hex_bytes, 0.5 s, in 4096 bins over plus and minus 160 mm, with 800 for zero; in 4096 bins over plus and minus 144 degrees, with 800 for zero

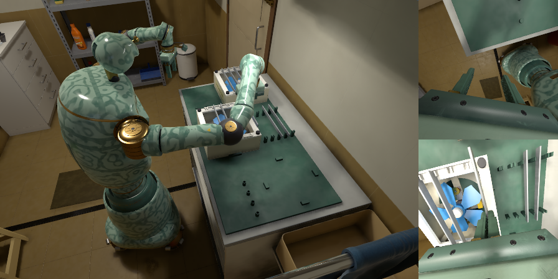R 146 677 820, 1 100 1, 97 -1 24, 3. L -226 665 1124, 0 100 0, -25 0 -97, 60. Base. Camera 1659, -3 73 68, 100 4 0

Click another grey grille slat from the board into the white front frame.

8081677517FE80D80EFEE800800800800800800736800800800
